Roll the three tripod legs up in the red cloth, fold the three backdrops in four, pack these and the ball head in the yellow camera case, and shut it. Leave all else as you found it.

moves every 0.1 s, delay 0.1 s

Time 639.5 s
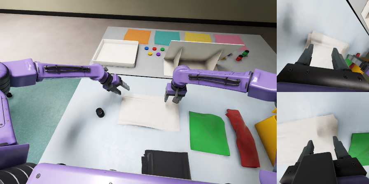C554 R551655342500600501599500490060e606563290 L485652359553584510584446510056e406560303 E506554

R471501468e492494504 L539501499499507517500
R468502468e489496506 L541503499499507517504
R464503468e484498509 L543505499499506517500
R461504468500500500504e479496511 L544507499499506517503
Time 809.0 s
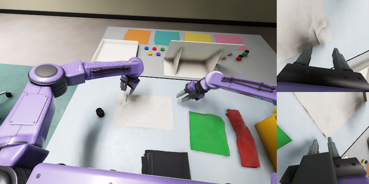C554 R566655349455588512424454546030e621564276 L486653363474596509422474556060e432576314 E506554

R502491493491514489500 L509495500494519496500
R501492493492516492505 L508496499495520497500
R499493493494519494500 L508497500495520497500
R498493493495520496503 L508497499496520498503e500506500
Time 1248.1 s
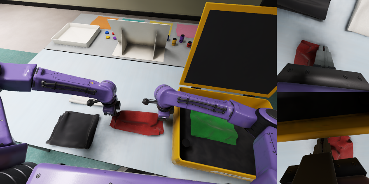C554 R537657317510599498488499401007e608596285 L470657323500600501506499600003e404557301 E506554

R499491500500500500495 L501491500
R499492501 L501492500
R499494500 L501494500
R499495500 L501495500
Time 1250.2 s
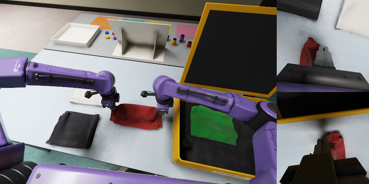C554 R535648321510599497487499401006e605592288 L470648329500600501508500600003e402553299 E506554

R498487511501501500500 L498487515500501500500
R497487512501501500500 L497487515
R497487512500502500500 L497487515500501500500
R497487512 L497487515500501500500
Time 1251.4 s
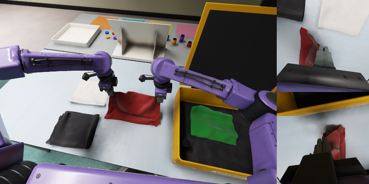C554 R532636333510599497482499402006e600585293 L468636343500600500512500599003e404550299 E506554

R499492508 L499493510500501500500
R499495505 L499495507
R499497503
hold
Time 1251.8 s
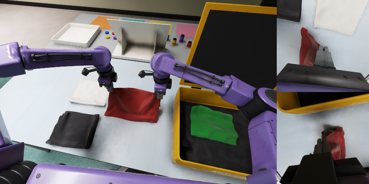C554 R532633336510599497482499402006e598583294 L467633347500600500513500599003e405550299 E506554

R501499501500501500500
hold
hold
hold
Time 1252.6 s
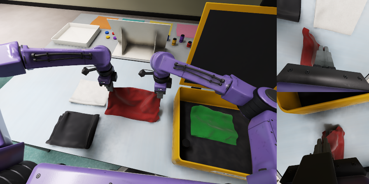C554 R532633336510599497481499402006e598582295 L467633347500600500513500599003e405549299 E506554

hold
hold
hold
hold
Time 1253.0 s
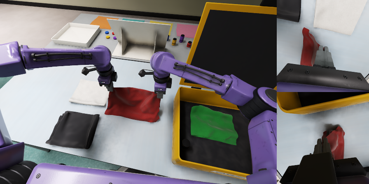C554 R532633337510599497481499402006e598582295 L467633347500600500513500599003e405549299 E506554

hold
hold
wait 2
R500498500 L501498501
R500496502 L501495502
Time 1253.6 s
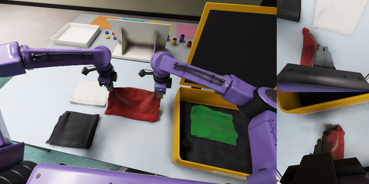C554 R532633336510599497481499402006e598582295 L467633347500600500513500599003e405549299 E506554

R501491504 L502490504
R502486507 L502486506e501498500
R503483509 L503483509
R504481511 L503481512
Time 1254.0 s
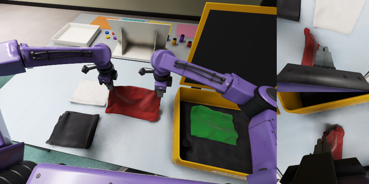C554 R532631338510599497481499402006e598581295 L468631348500600500513500599003e405549299 E506554

R504483513 L504483514
R505486515 L505485515
R505490516 L505490515
R504494517 L505494516
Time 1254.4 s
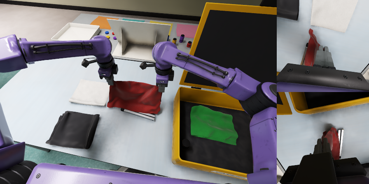C554 R533625342510599497481499402006e597578296 L469625353500600500513500599003e408547300 E506554

R505497517 L505497517
R505498519e492505503 L505498519
R506498520e492505503 L505499520
R505499521 L506499521
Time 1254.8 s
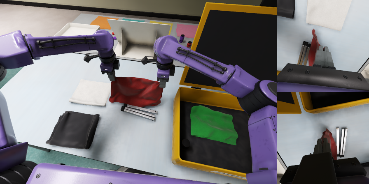C554 R535623347510599497481499402006e595577297 L470624358500600500513500599003e412548302 E506554

R505499522 L506499522
R505499523 L506499523
R505499522 L505499522
R505500520 L504499520
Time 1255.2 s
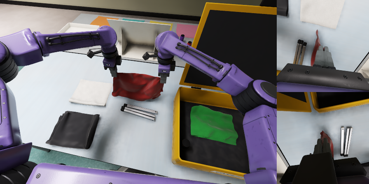C554 R537623354510599497481499402006e591578298 L472623365500600500513500599003e417549305 E506554

R504500515 L504500515
R503500511 L503499511e507507505
L502500506
hold
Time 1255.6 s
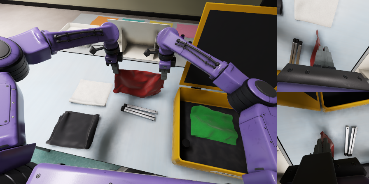C554 R538623360510599497481499402006e588578299 L474623370500600500513500599003e421551308 E506554

hold
hold
hold
hold
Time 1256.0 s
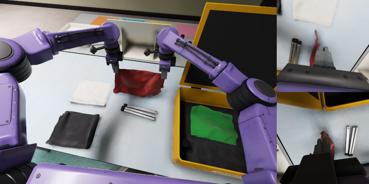C554 R538623361510599497481499402006e587578299 L474623372500600500513500599003e422552308 E506554

hold
hold
hold
hold
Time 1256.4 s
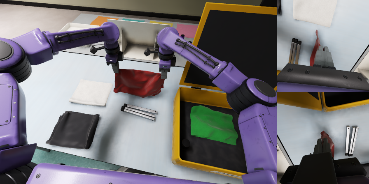C554 R538623361510599497481499402006e587578299 L474623372500600500513500599003e421552308 E506554

hold
R500502501500501500500 L500502501
R500504502501504500500 L500504502501500499500
R500510505502508500500 L500510505502500499500
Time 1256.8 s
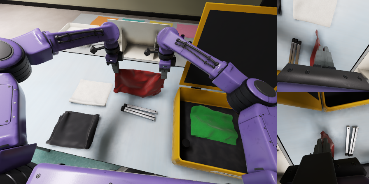C554 R538623361510599497481499402006e587578299 L474623372500600500513500599003e421552308 E506554

R500516507503512500500 L500516507503500499500
R500522510504515500500e496512500 L500522510504500499500
R500526512505517500500e495514500 L500526513505501499500
R500529515506517500500e493516500 L500528515506500499500
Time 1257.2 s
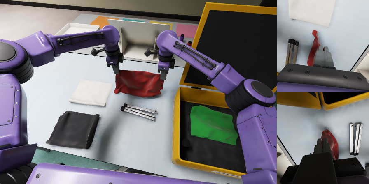C554 R538627362510599498472501404006e586580299 L474627373501600502513498599003e422554309 E506554

R500530517507516500500 L501530517506500499500
R501531519507516500500 L501531519507500499500
R501531520508515500500 L501531520507500499500
R501531521508515501500 L501531521507500499500
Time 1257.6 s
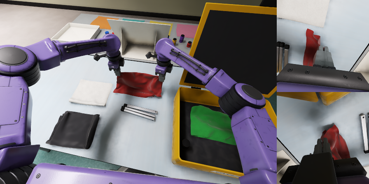C554 R538636367510599502455507411006e584584300 L474636378502600508513492599003e423559311 E506554

R501530521508514501500 L502530521508500499500
R501530521508513501500 L502530521508500499500
R502529521508512501500e485514500 L502529521508500499500e509522503
R502528519508511501500 L502527519507500498500
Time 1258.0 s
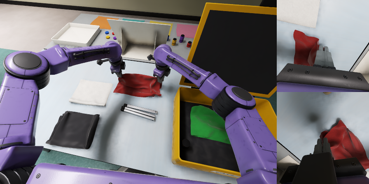C554 R539646374510599508440513421006e579588300 L474646385503599516513484598003e427565312 E506554

R501525517507510501500 L502524517507500498500
R501519513506507500500 L501519513
R500513509505505500500 L501513509504500499500
R500507505 L500507505
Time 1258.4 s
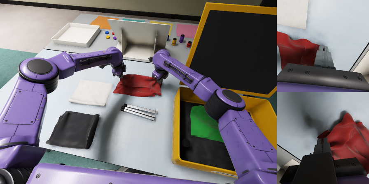C554 R539655380511598514431518430006e575591300 L475655391504597523512477596003e429571313 E506554

L500502502502500500500
L500500501
L500500500
hold
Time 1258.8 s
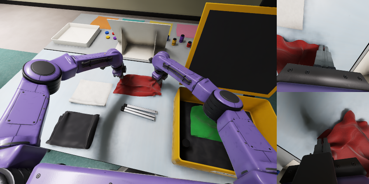C554 R539658382511598517429520433006e574592300 L475657393505597526512474596003e430572314 E506554

hold
R500499500500501500507 L500500500500500500504
hold
R500500500500500500510 L500500500500500500509
R500500500500500500507
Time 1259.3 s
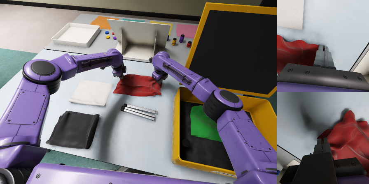C554 R539658382511598517428520433006e574592300 L475658393505597526512474596004e430572314 E506554

hold
hold
R500499500500500500514 L500499500500500500514
hold
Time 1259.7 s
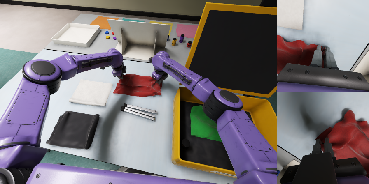C554 R539658382511598517428520433013e574592300 L475658393505597526512474596013e430572314 E506554

L500498500
hold
R501497499500500500509 L500497500500500500510
R501494499 L500494500
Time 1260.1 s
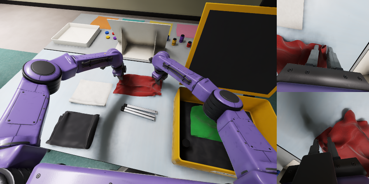C554 R539657382511598517429520433027e574592300 L475657393505597526512474596027e430572314 E506554

R501485499500500500504 L499485499500500500506
R501473498 L497472498
R501465496500501501500e512488502 L497465496500501500505
R501465495500504502500e512490501 L497466494499501500500
